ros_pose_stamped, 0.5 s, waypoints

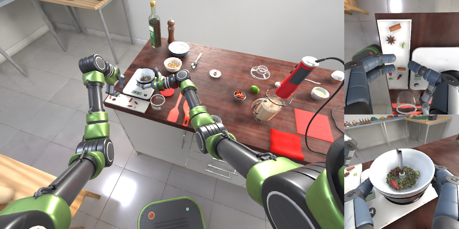R 788 36 59, 71 61 -35, 65 -76 0, 99, tips 0 -57 145, 12 59 146, -12 58 146. L 716 186 60, 0 0 -100, 84 -55 0, 22, tips 0 20 129, 12 -19 131, -12 -19 131. Base. Head -9 56. Camera 107 -10 696, 55 -8 -83, -15 -99 0
right_pose: {position: {x: 0.7877, y: 0.0359, z: 0.0593}, orientation: {x: -0.770, y: -0.287, z: -0.535, w: 0.197}}
right_gripper: {position: 0.0989}
right_thumb: {thumb_x: 0.0000, thumb_y: -0.0573, thumb_z: 0.1454}
right_index: {index_x: 0.0115, index_y: 0.0588, index_z: 0.1465}
right_middle: {middle_x: -0.0115, middle_y: 0.0585, middle_z: 0.1464}
left_pose: {position: {x: 0.7158, y: 0.1862, z: 0.0603}, orientation: {x: 0.879, y: 0.476, z: 0.000, w: 0.001}}
left_gripper: {position: 0.0220}
left_thumb: {thumb_x: 0.0000, thumb_y: 0.0201, thumb_z: 0.1294}
left_index: {index_x: 0.0115, index_y: -0.0188, index_z: 0.1307}
left_middle: {middle_x: -0.0115, middle_y: -0.0192, middle_z: 0.1306}
base: {forward: 0.0000, left: 0.0000, turn_left: 0.000}
head: {pan: -0.149, tilt: 0.979}

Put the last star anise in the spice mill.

right_pose: {position: {x: 0.7875, y: 0.0362, z: 0.0597}, orientation: {x: -0.770, y: -0.287, z: -0.535, w: 0.196}}
right_gripper: {position: 0.0842}
right_thumb: {thumb_x: 0.0000, thumb_y: -0.0283, thumb_z: 0.1454}
right_index: {index_x: 0.0115, index_y: 0.0345, index_z: 0.1469}
right_middle: {middle_x: -0.0115, middle_y: 0.0346, middle_z: 0.1474}
left_pose: {position: {x: 0.7081, y: 0.2318, z: 0.0085}, orientation: {x: 0.854, y: 0.520, z: -0.001, w: 0.002}}
left_gripper: {position: 0.0217}
left_thumb: {thumb_x: 0.0000, thumb_y: 0.0200, thumb_z: 0.1294}
left_index: {index_x: 0.0115, index_y: -0.0180, index_z: 0.1305}
left_middle: {middle_x: -0.0115, middle_y: -0.0187, middle_z: 0.1304}
base: {forward: -0.0001, left: 0.0000, turn_left: 0.000}
